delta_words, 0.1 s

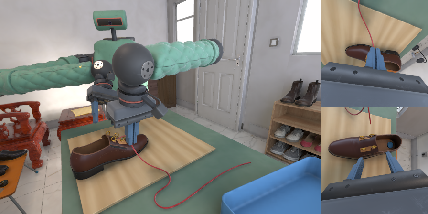R -208 217 521, 13 77 -62, -63 -42 -65, 60. L -91 222 389, -16 97 20, -78 0 -62, 3. Base. Camera 344, -2 32 95, 100 5 0

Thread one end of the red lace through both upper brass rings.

R right 0 L left 11 down 2 near 1 tipaway 2 ccw 3 tipleft 1 open 3 B500500500
